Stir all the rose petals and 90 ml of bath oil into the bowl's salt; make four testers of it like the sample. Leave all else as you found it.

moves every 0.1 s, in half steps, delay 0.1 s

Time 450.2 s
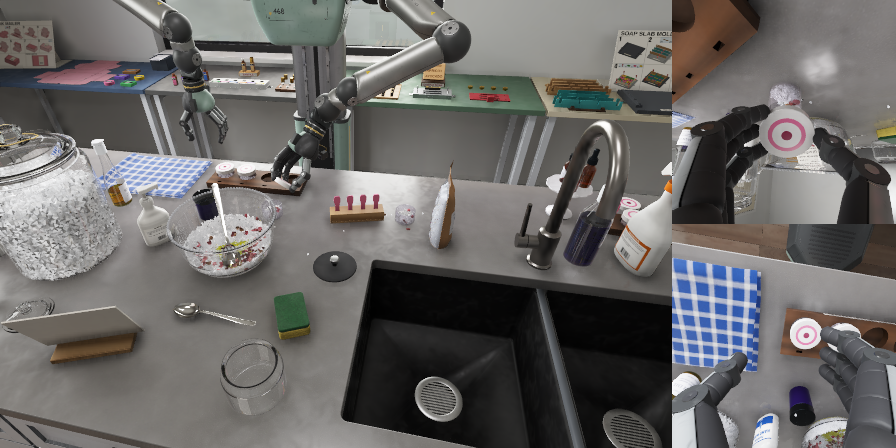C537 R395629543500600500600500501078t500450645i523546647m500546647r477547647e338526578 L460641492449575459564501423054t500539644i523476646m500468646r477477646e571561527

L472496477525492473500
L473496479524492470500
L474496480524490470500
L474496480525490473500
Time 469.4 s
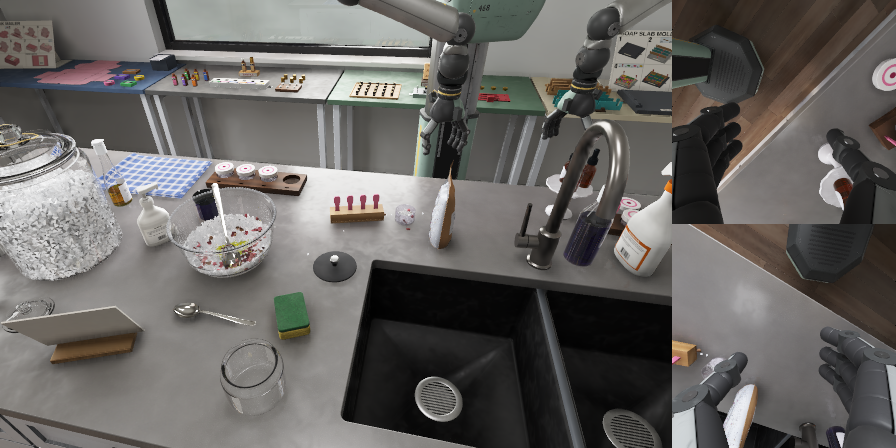C537 R573629516500600500593500537078t500450645i523546647m500546647r477547647e507526529 L672631522502600500546499411094t500556645i523446647m500445647r477446647e729521545

L586508444500502500500e537502528
L576514433502502501500e519506516
L567516425e505506503
L564520419500502500500e492514490
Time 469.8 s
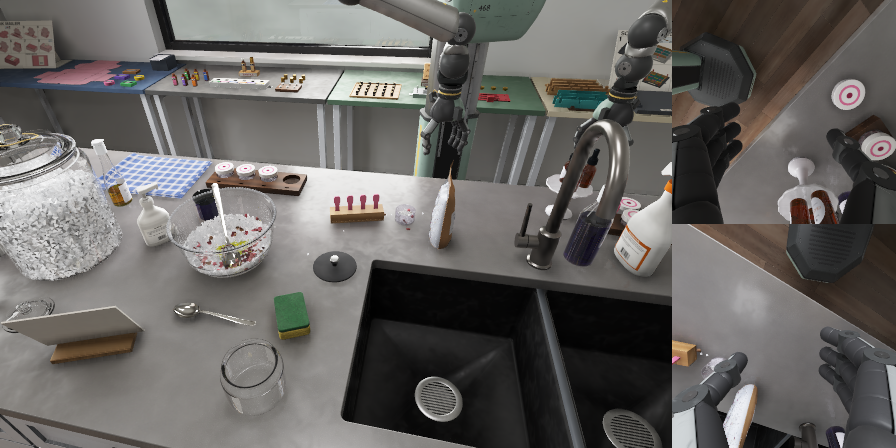C537 R573629516500600500593500537078t500450645i523546647m500546647r477547647e507526529 L689634507500600501544500410094t500556645i523446647m500445647r477446647e734522549

L562522418e484516484
L560522421499502502500e479518481
L554518427e474522478
L541512445e481524482
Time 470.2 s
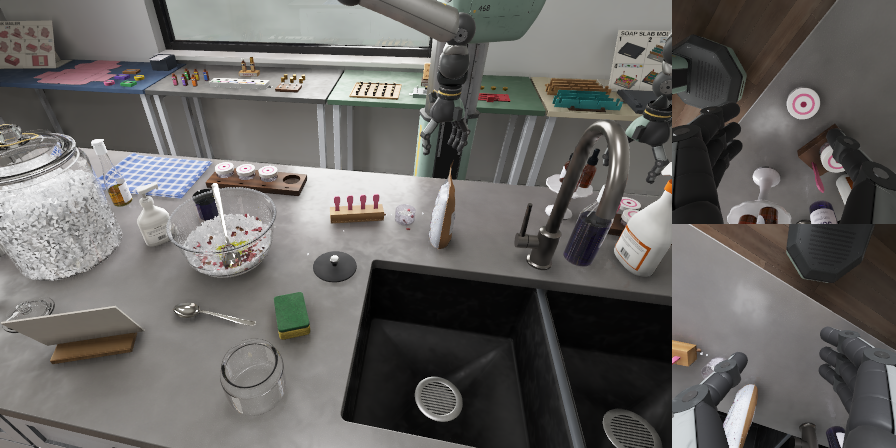C537 R573629516500600500593500537078t500450645i523546647m500546647r477547647e507526529 L703638489499600501543501410094t500556645i523446647m500445647r477446647e730526545

L525508466498502499500e486530487
L511502485
hold
hold
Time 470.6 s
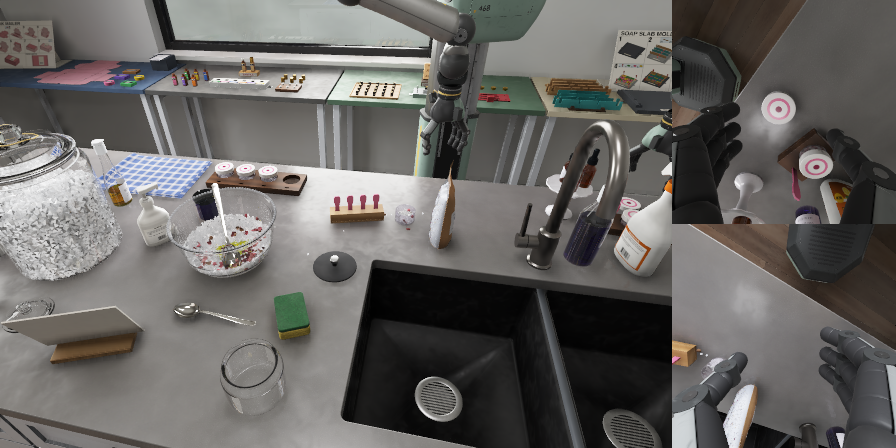C537 R573629516500600500593500537078t500450645i523546647m500546647r477547647e507526529 L706639484500600500542500409094t500556645i523446647m500445647r477446647e729529544

L500500504
hold
hold
L499498502
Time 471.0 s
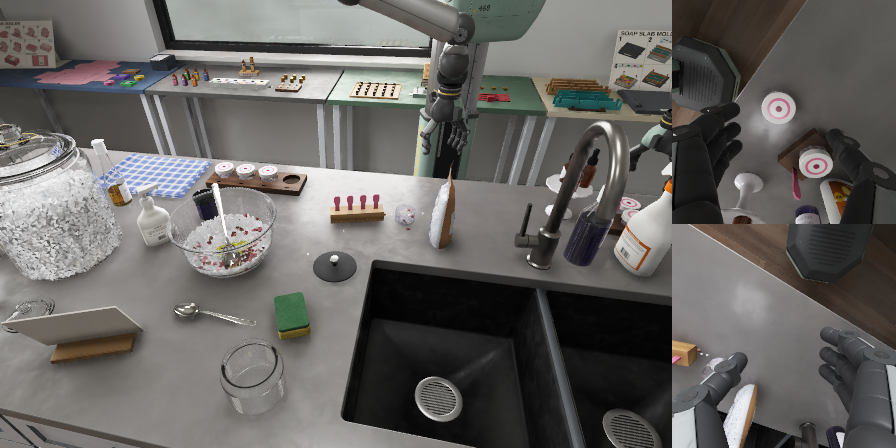C537 R573629516500600500593500537078t500450645i523546647m500546647r477547647e507526529 L706640484500600500542500409094t500556645i523446647m500445647r477446647e729529544

L497498501
hold
L498498503
hold
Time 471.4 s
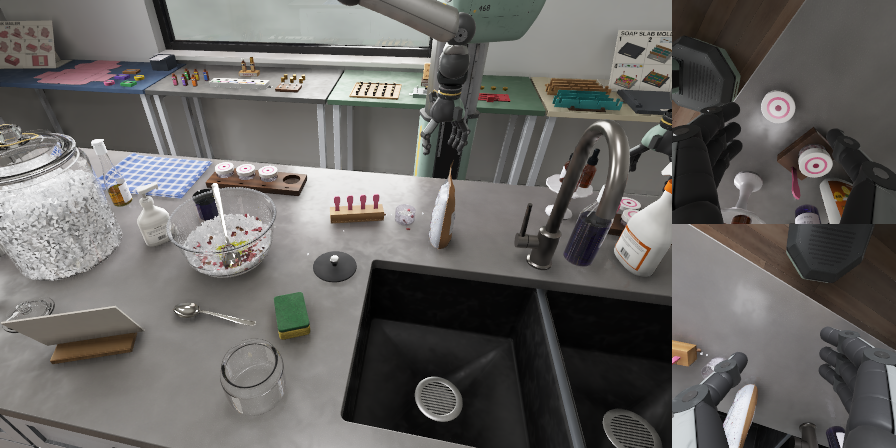C537 R573629516500600500593500537078t500450645i523546647m500546647r477547647e507526529 L706640484500600500542500409094t500556645i523446647m500445647r477446647e729529544

hold
L498514503t500494500i500503500m500503500r500503500
L496534507t500492500i500504500m500505500r500505500
L493560512t500493500i500504500r500505500
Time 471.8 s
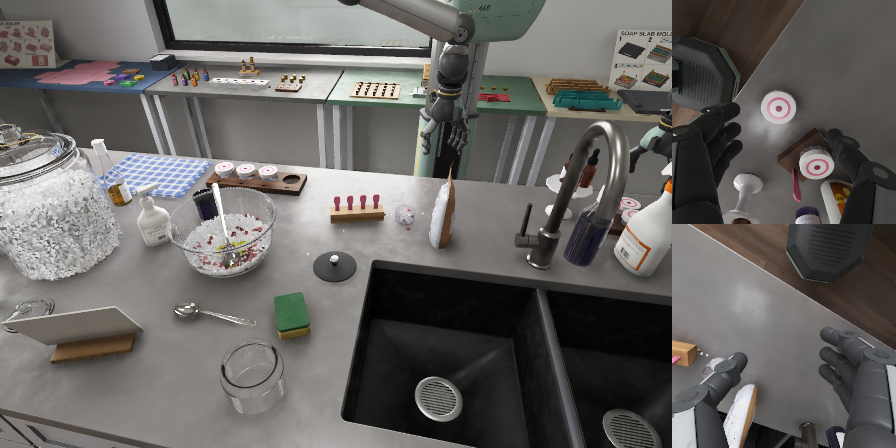C537 R573629516500600500593500537078t500450645i523546647m500546647r477547647e507526529 L706643485500600500542500409088t500553645i523448647m500447647r477448647e728532544

L490576513t500497500i500505500m500505500r500505500
L491572511i500505500m500505500r500505500
L497554505i500505500m500505500r500505500
L500536504t500498500i500505500m500505500r500505500
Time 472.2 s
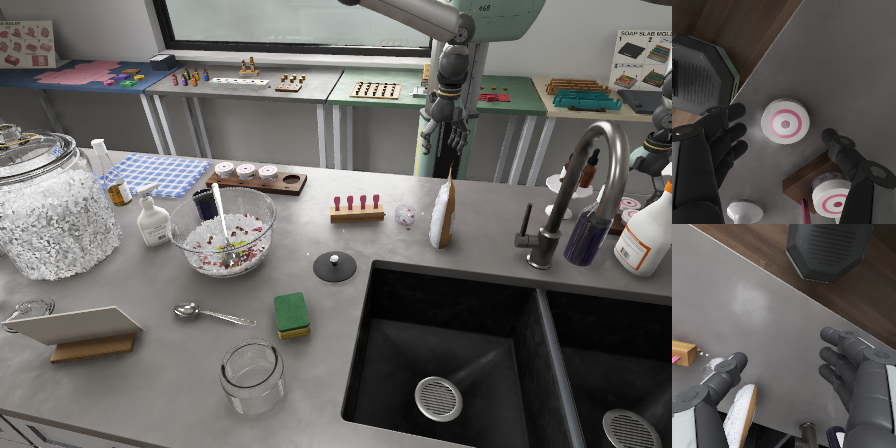C537 R573629516500600500593500537078t500450645i523546647m500546647r477547647e507526529 L704658486500600500542500409079t500550645i523453647m500453647r477454647e725541542

L500520504t500497500i500505500m500505500r500505500
L501508503t500496500i500505500m500505500r500505500
Lt500496500i500505500m500505500r500505500
Lt500496500i500505500m500505500r500505500
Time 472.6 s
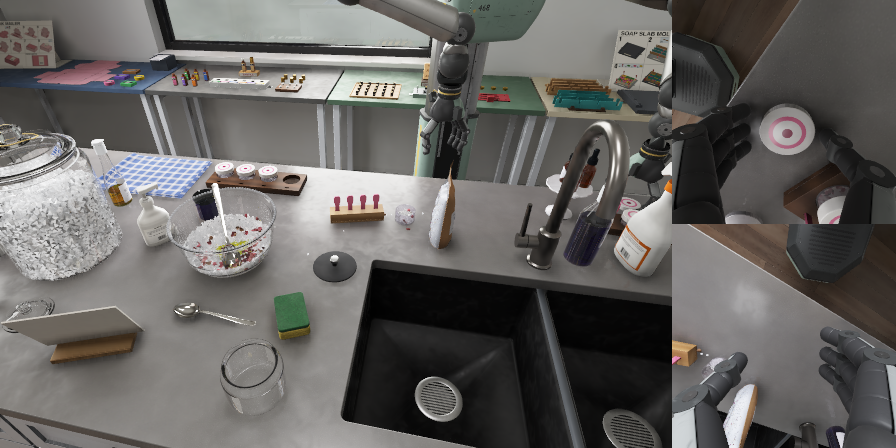C537 R573629516500600500593500537078t500450645i523546647m500546647r477547647e507526529 L704661487500600501542501409073t500547645i523458647m500456646r477457646e724543542

Lt500496500i500505500m500505500r500505500
L502504501498498499500t500495500i500505500m500505500r500505500
Lt500495500i500505500m500505500r500505500
Lt500495500i500505500m500505500r500505500
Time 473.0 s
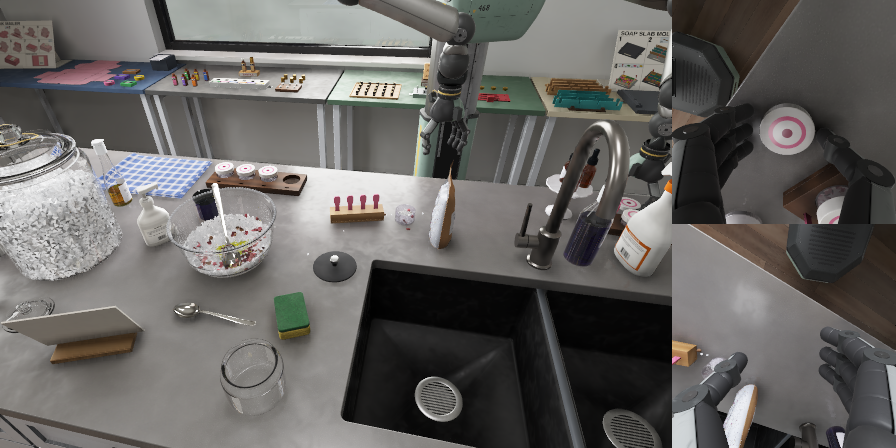C537 R573629516500600500593500537078t500450645i523546647m500546647r477547647e507526529 L704661486500600501543501410067t500544645i523461647m500459646r477459646e724543542

L502504501t500495500i500505500m500505500r500505500
Lt500495500i500505500m500505500r500505500
Lt500495500i500505500m500505500
Lt500495500i500505500m500505500r500505500
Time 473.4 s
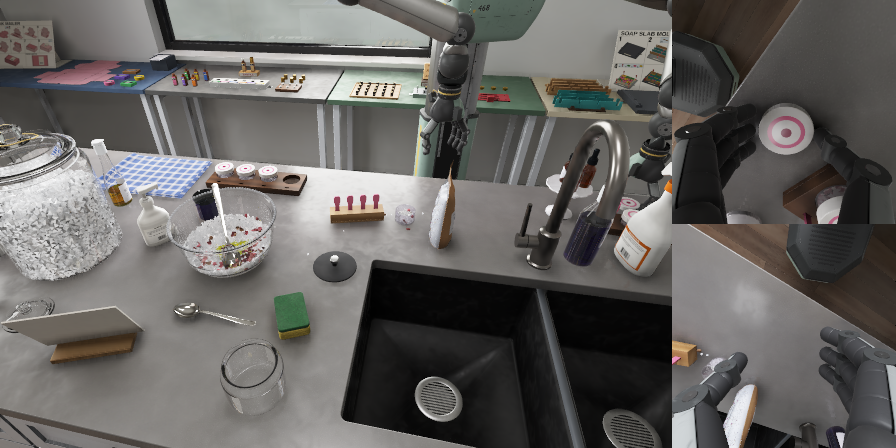C537 R573629516500600500593500537078t500450645i523546647m500546647r477547647e507526529 L704661486500600500543500410061t500541645i523463647m500462646r477462646e724543542

Lt500495500i500505500m500505500
Lt500495500i500505500m500505500r500505500
Lt500499500i500505500m500500501
Li500505500r500504501
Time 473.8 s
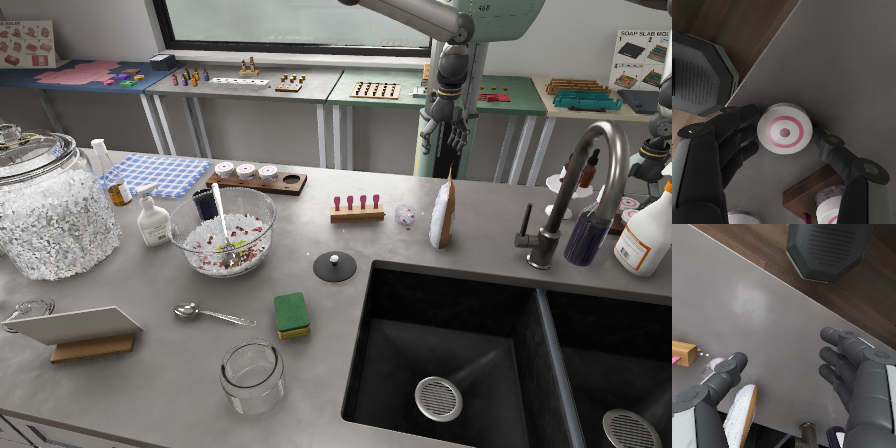C537 R573629516500600500593500537078t500450645i523546647m500546647r477547647e507526529 L704661486500600500543500410058t500539645i523466647m500464647r477466646e724543542

L502502501i500505500r500504501
L502498501i500505500r500505500
Li500505500
Li500505500r500505500
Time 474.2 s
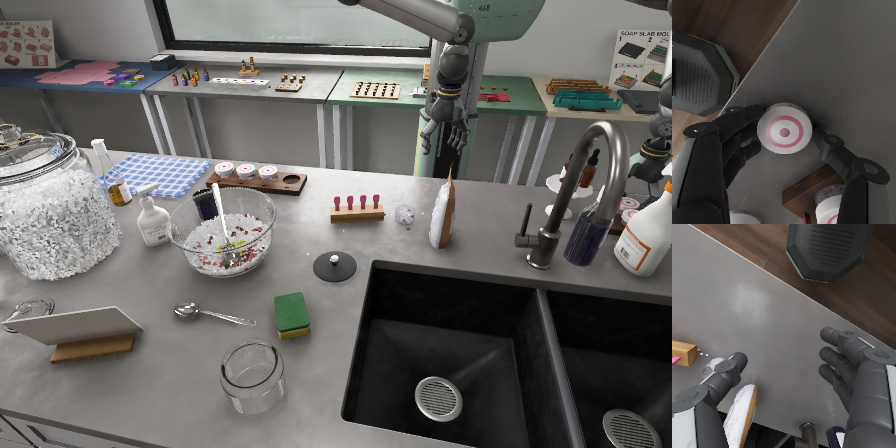C537 R573629516500600500593500537078t500450645i523546647m500546647r477547647e507526529 L704660486500600500543500410059t500539645i523471647m500463647r477470646e724543542

Li500500499m500501500r500505500
Lr500505500
Li500499500r500505500
Lr500505500
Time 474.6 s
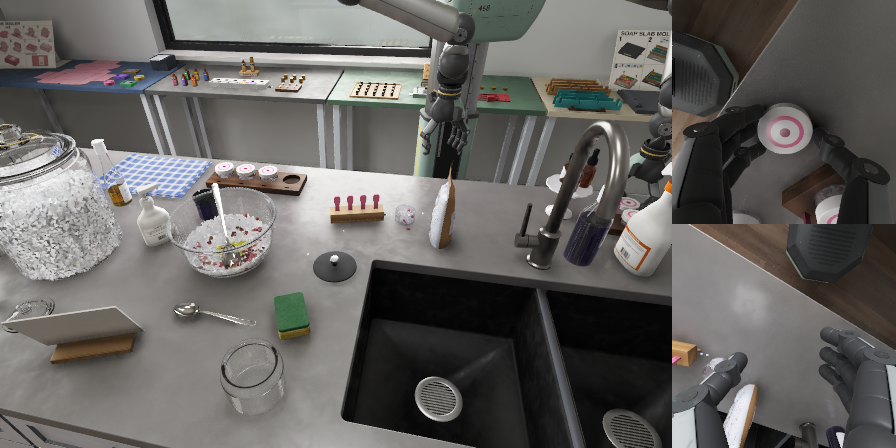C537 R573629516500600500593500537078t500450645i523546647m500546647r477547647e507526529 L704660486500600500543500410059t500539645i523470646m500463647r477474647e725543542

Lt500494499i500503499m500503499r500502499
Lt500481496i500509498m500510498r500508498
L501500503t500470492i500515496m500516497r500514496
Lt500468490i500516496m500517497r500516495
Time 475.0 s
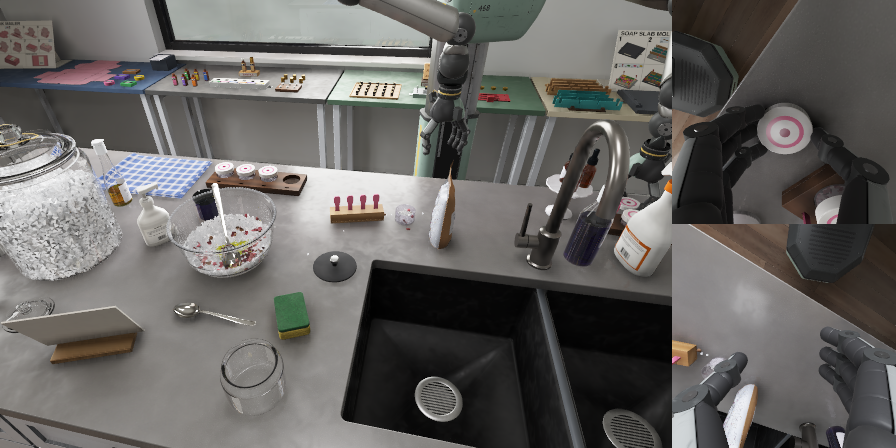C537 R573629516500600500593500537078t500450645i523546647m500546647r477547647e507526529 L704661486500600500543500410054t500536644i523471646m500464646r477476646e725543542

L501496503t500468489i500518495m500519496r500518494
L501484503t500468490i500519495r500517495
L501468503m500520496
L501444503
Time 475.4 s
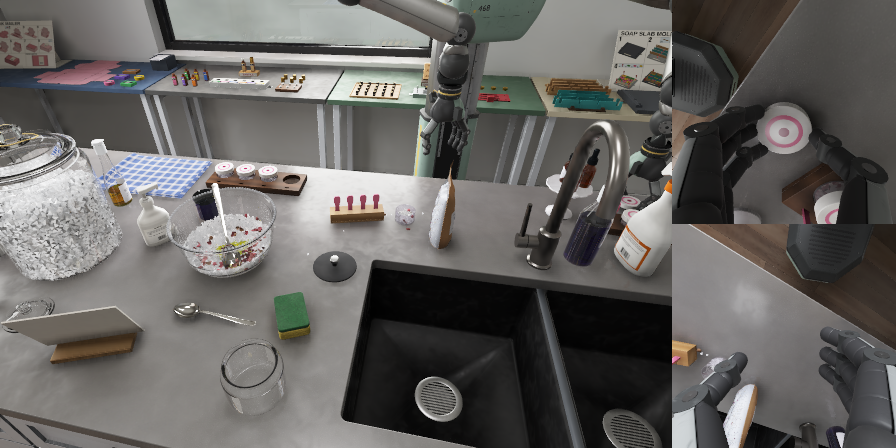C537 R573629516500600500593500537078t500450645i523546647m500546647r477547647e507526529 L704657486500600500543500410053t500535644i523471646m500465646r477477646e726541542

L501422503e512450507
L500408504e515440506
L500402504
L500400504
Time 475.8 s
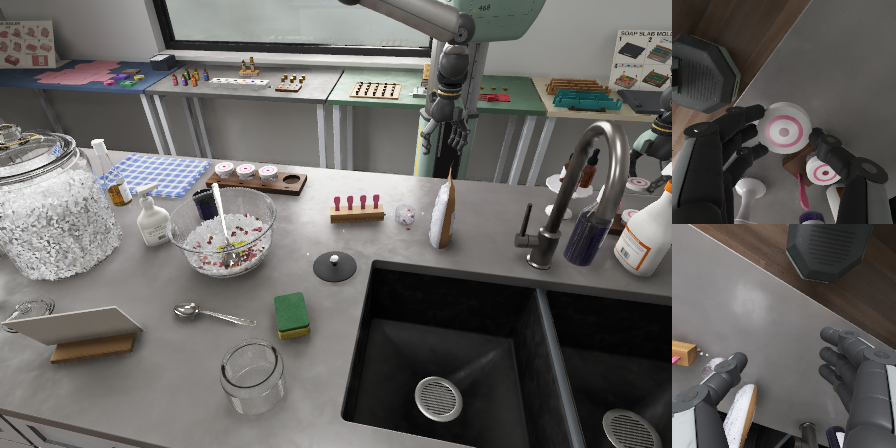C537 R573629516500600500593500537078t500450645i523546647m500546647r477547647e507526529 L704639486500600499543500410053t500535644i523471646m500465646r477477646e730529545

L500398504
L500400504
L500398504
L499400506
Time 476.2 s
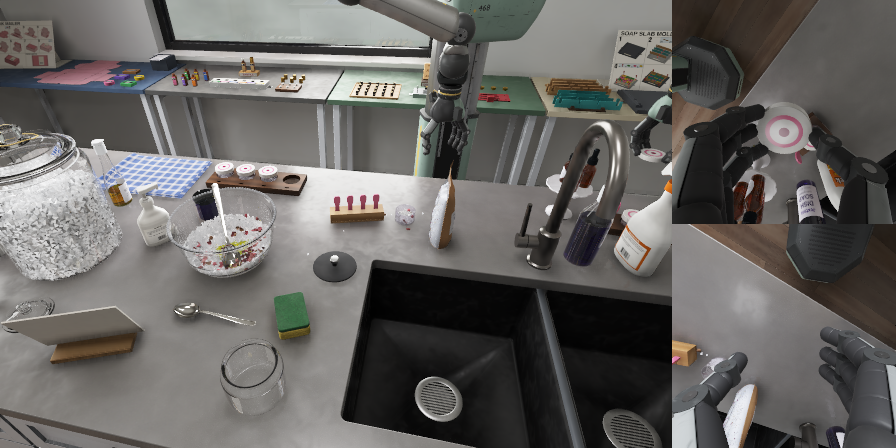C537 R573629516500600500593500537078t500450645i523546647m500546647r477547647e507526529 L704617487500600499543500410053t500535644i523471646m500465646r477477646e733517549

L498400508e495442513
L493402517e491434516
L488408525501500498500e491434520
L489430526e493452517
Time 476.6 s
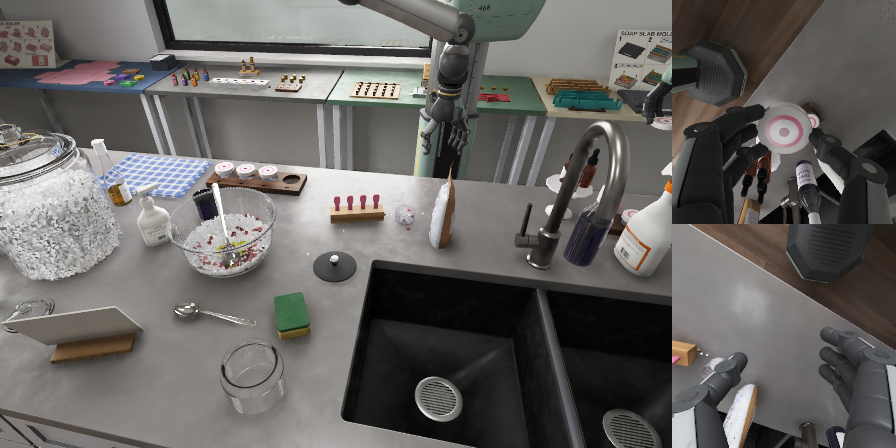C537 R573629516500600500593500537078t500450645i523546647m500546647r477547647e507526529 L702595490500600500543500410053t500535644i523471646m500465646r477477646e733503554

L492454518e492468509
L497478510e492484502
Le493496496
hold
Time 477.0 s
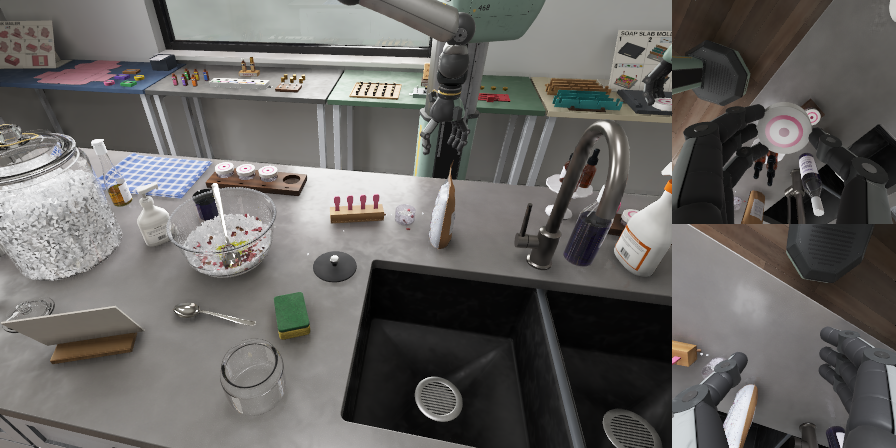C537 R573629516500600500593500537078t500450645i523546647m500546647r477547647e507526529 L701589492500600500543500410053t500535644i523471646m500465646r477477646e733499556

L501500503
hold
B500496498
B500489495
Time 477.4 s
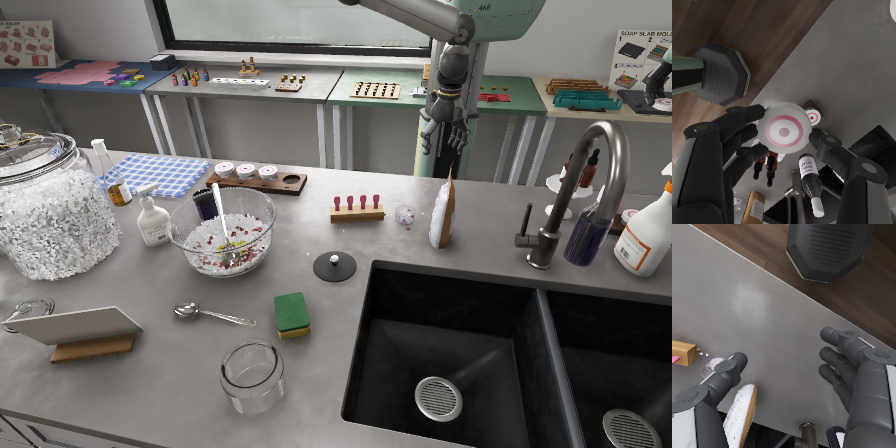C537 R572629516500600500593500537078t500450645i523546647m500546647r477547647e507526529 L701590492500600500543500409053t500535644i523471646m500465646r477477646e732499556

B501480492
B501473489
B501465486
B500458483
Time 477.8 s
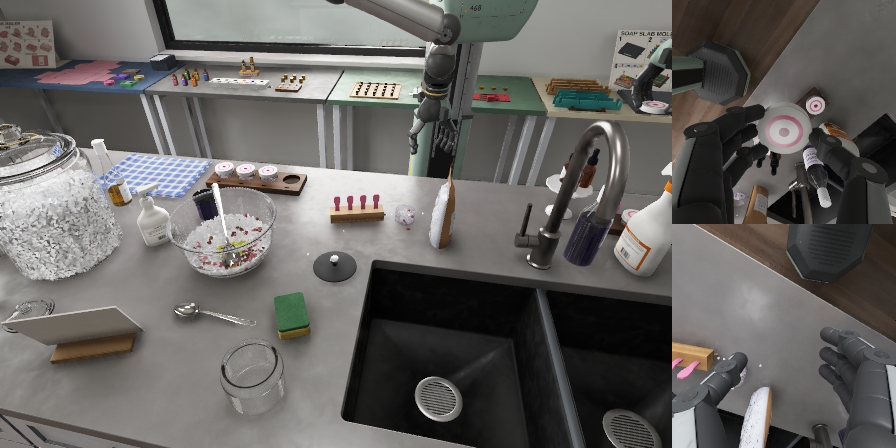C537 R558629515500600500594500534078t500450645i523546647m500546647r477547647e492526531 L685590488500600500540500408053t500535644i523471646m500465646r477477646e719499550

B500452480
B501449478
B501444476
B500440475
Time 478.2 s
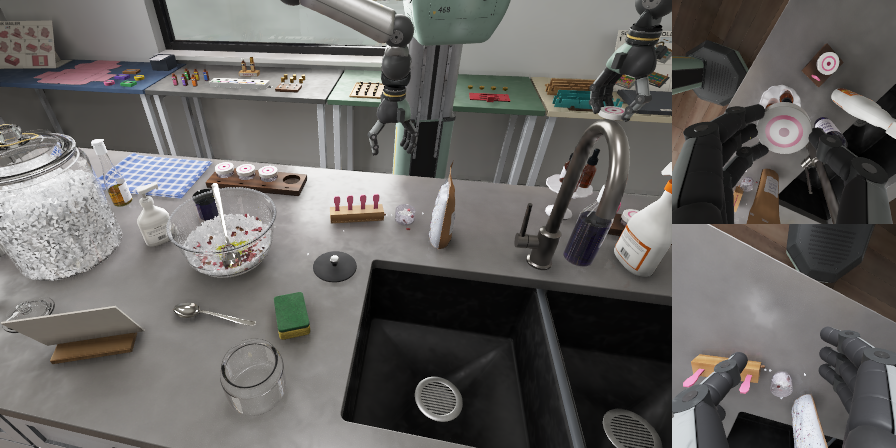C537 R529629516500600500596500527078t500450645i523546647m500546647r477547647e464526536 L654589480500600500533500406053t500535644i523471646m500465646r477477646e692499540

B500436473
B501434472
B501433472
B500433472
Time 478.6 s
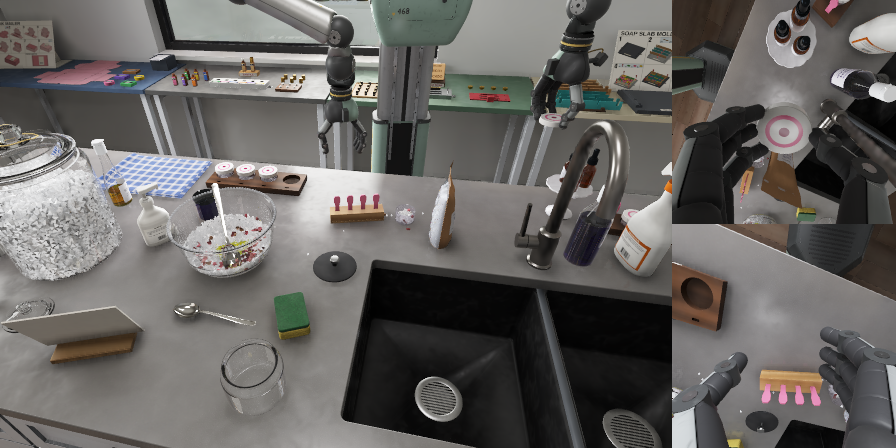C537 R491629520500600500598500519078t500450645i523546647m500546647r477547647e429526545 L613589473500600500525500403053t500535644i523471646m500465646r477477646e656499530

B500433472
B500435473
B500439474
B500443476
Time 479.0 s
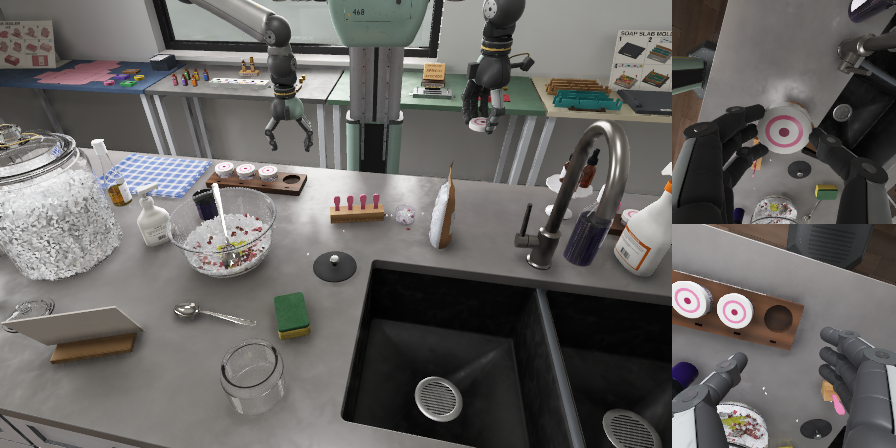C537 R454629527500600500599500511078t500450645i523546647m500546647r477547647e395526557 L571589470500600500517500401053t500535644i523471646m500465646r477477646e620499524

B501446477
B501452480
B501457481
B501463484
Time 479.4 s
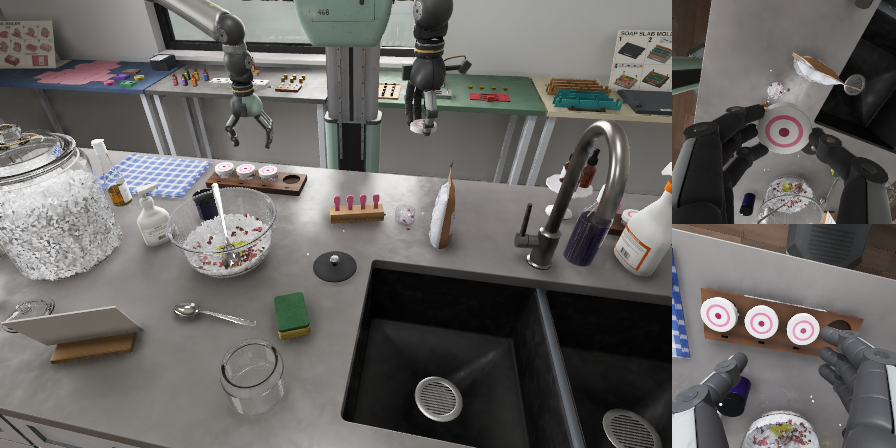C537 R427629534500600500600500505078t500450645i523546647m500546647r477547647e370526568 L540589470500600500511500401053t500535644i523471646m500465646r477477646e592499520

B500470488
B500478491
B500486494
B501494497
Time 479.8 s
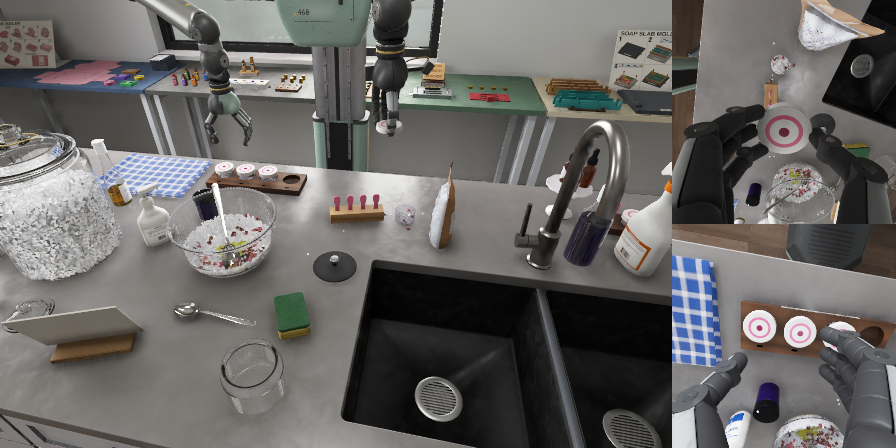C537 R414629538500600500600500501078t500450645i523546647m500546647r477547647e358526574 L525589471500600500508500400053t500535644i523471646m500465646r477477646e578499519

hold
hold
hold
hold
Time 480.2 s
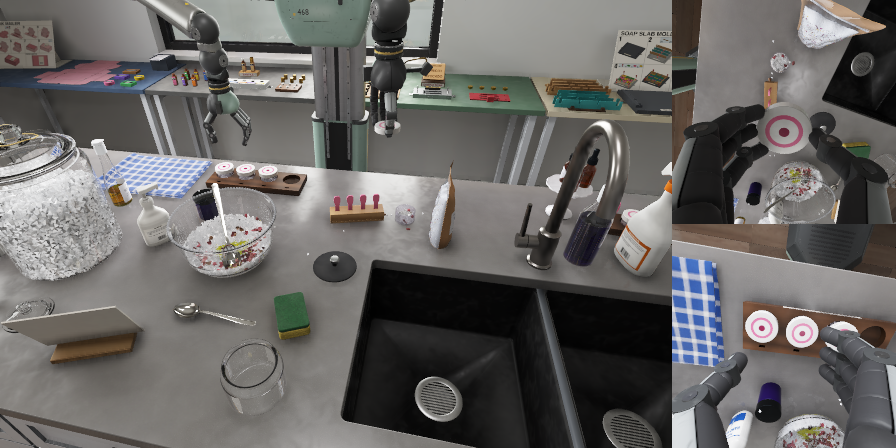C537 R415629538500600500600500501078t500450645i523546647m500546647r477547647e357526574 L526590470500600500508500400053t500535644i523471646m500465646r477477646e578499519

hold
L501514503500496500500
L507538500500492500500
L518572497499486502500
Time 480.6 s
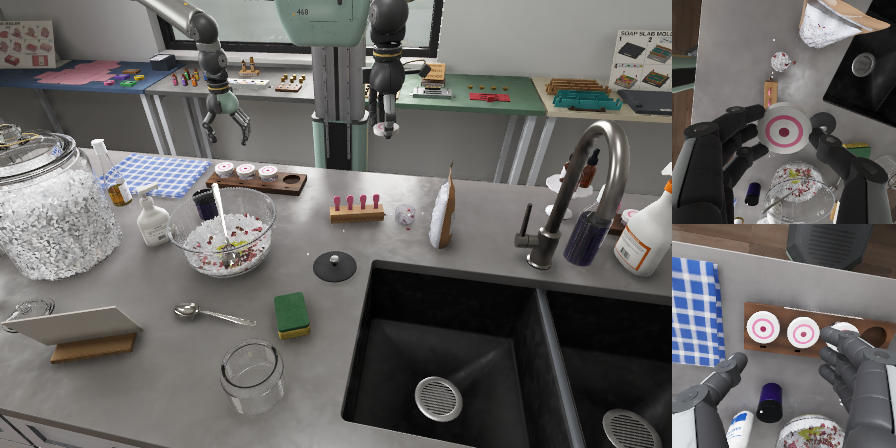C537 R414629538500600500600500501078t500450645i523546647m500546647r477547647e357526574 L526593471500600500511500401053t500535644i523471646m500465646r477477646e578501518

L524600498501480503500
L530614504501476503500
L533614510499474502500e512560488
L537612517498474499500
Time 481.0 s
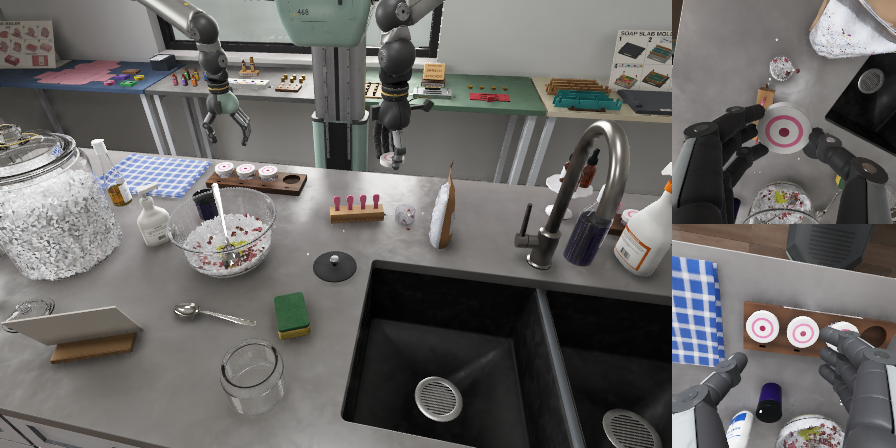C537 R414629538500600500600500501078t500450645i523546647m500546647r477547647e357526574 L532618470499600501528501404053t500535644i523471646m500465646r477477646e582514515

L535598520497476498500
L527572518498480499500
L518544513500488500500
L509520508500494500500
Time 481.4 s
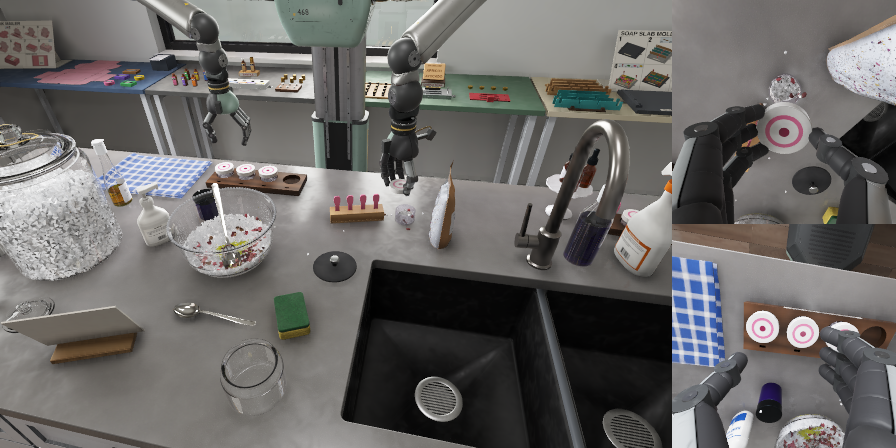C537 R414629538500600500600500501078t500450645i523546647m500546647r477547647e357526574 L538635473500600501542500409053t500535644i523471646m500465646r477477646e585524515

L502504504
hold
hold
hold
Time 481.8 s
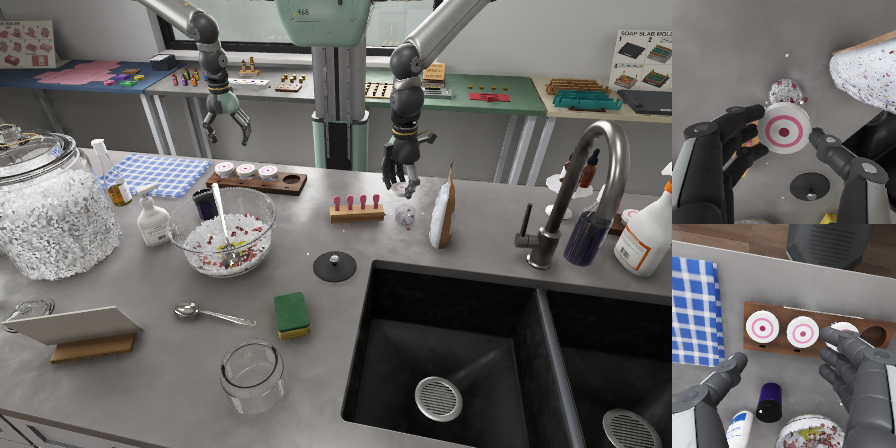C537 R414629538500600500600500501078t500450645i523546647m500546647r477547647e357526574 L538635474500600500543500410053t500535644i523471646m500465646r477477646e585524515

hold
L502496501
hold
hold
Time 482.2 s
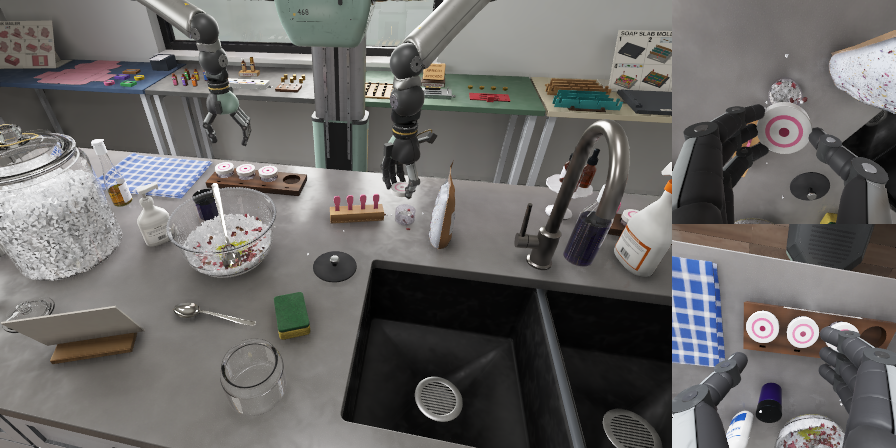C537 R414629538500600500600500501078t500450645i523546647m500546647r477547647e357526574 L539635473500600500542500409053t500535644i523471646m500465646r477477646e585524515

hold
L506518501503500502500
L513538501508500502500e499538495
L520554502511500504500e494550494
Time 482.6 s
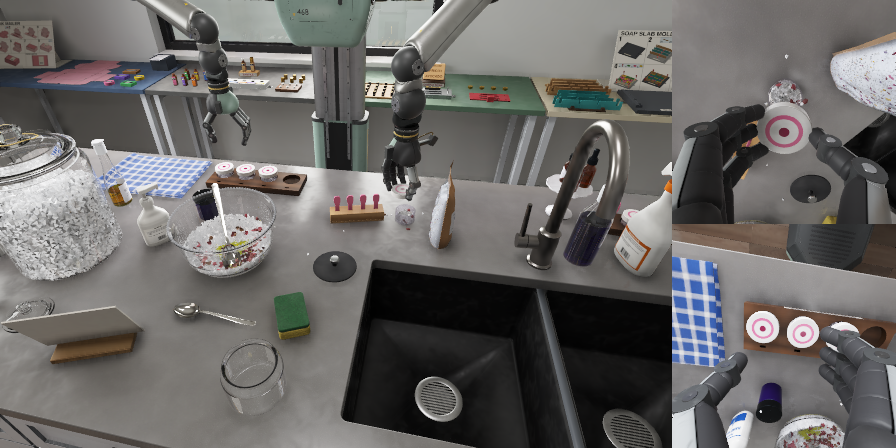C537 R414629538500600500600500501078t500450645i523546647m500546647r477547647e357526574 L540639473499600503542503409053t500535644i523471646m500465646r477477646e585528515

L521562500511500504500
L513552501507500504500
L504532505502500501500
L498514511
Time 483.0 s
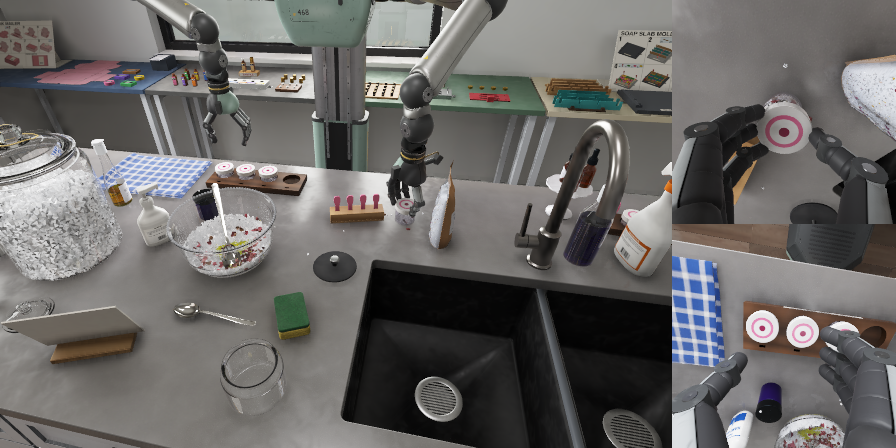C537 R414629538500600500600500501078t500450645i523546647m500546647r477547647e357526574 L543650473497600509542510410053t500535644i523471646m500465646r477477646e583535514

L497502517
L499496518499500502500
L501496514495500504500
L505496507489500510500r500517494
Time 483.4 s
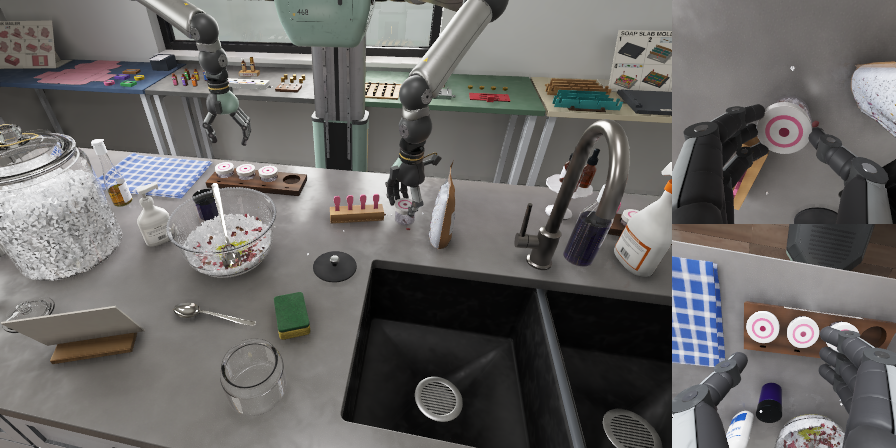C537 R414629538500600500600500501078t500450645i523546647m500546647r477547647e357526574 L542651476496600508542509410053t500535644i523471646m500465646r477477646e586535515

L510494503486498515500
L512492503485498517500
L512492503484500516500
L505502503489500510500
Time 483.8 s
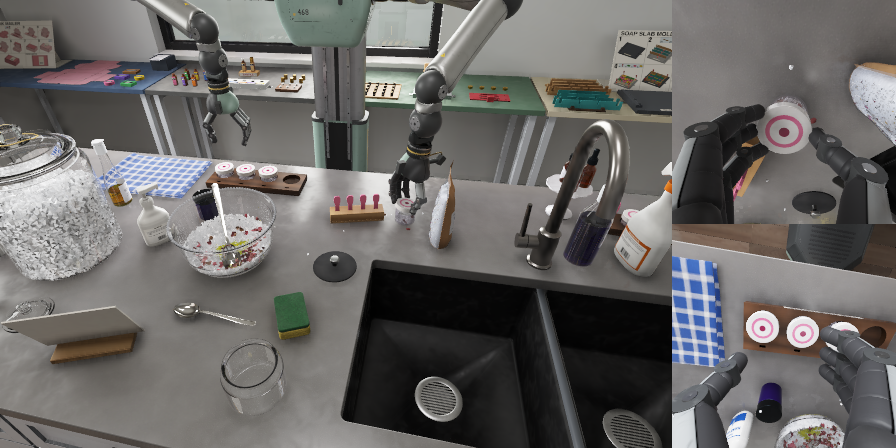C537 R414629538500600500600500501078t500450645i523546647m500546647r477547647e357526574 L544650476484599496542503409053t500535644i523472646m500465646r477477646e598535522

L499510502
L494510499499500502500
L489504496500500500500
L489502498503500495500
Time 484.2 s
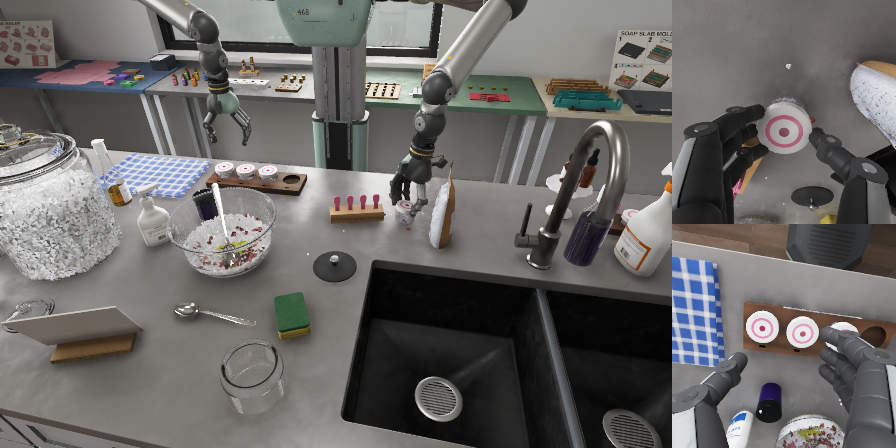C537 R414629538500600500600500501078t500450645i523546647m500546647r477547647e357526574 L543652475483598495542503409053t500535644i523472646m500465646r477477646e598537522

L491502499505500487500
L494502499506500482500
L494502499508500482500
L497502501506500485500
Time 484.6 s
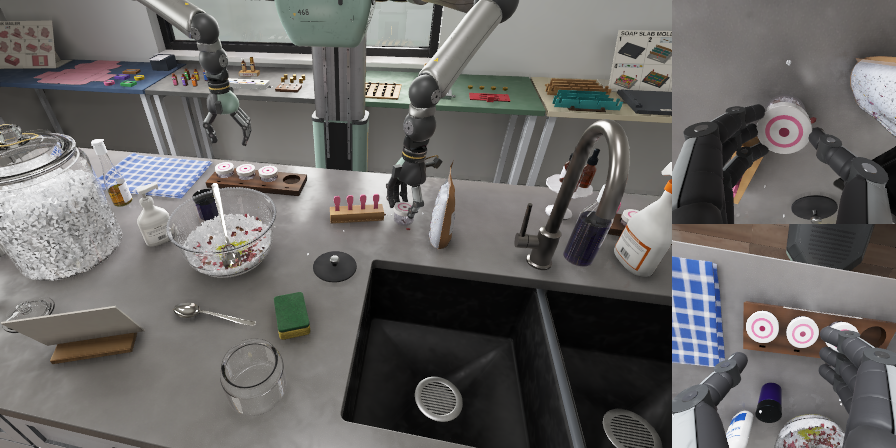C537 R414629538500600500600500501078t500450645i523546647m500546647r477547647e357526574 L542653475494600500542503409053t500535644i523471646m500465646r477477646e589537517

L499502502503500490500
hold
L501500503501500498500
hold
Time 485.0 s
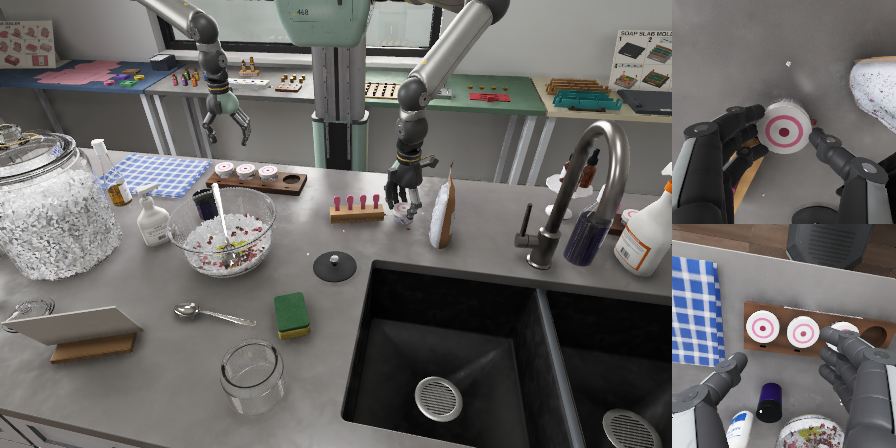C537 R414629538500600500600500501078t500450645i523546647m500546647r477547647e357526574 L542653475498600502542503410053t500535644i523472646m500465646r477477646e586537515

L501498503
hold
hold
L501500503
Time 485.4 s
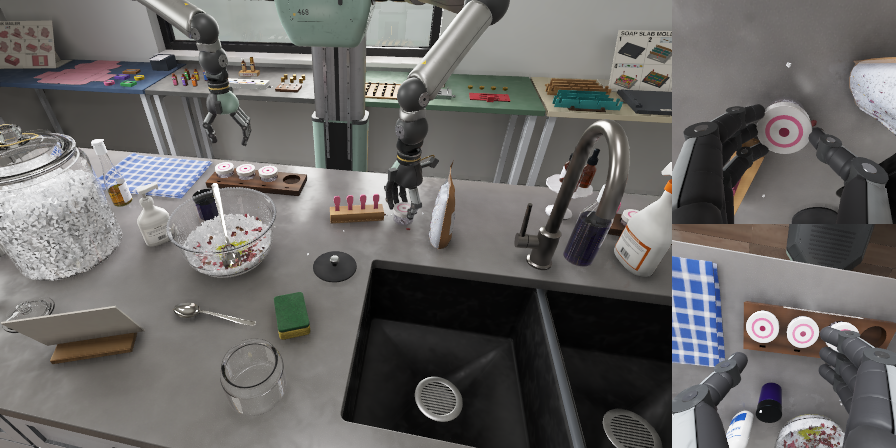C537 R414629538500600500600500501078t500450645i523546647m500546647r477547647e357526574 L542653475498600502542503409053t500535644i523472646m500465646r477477646e585537515

L501504503
L501510503
L501514503
L501518503
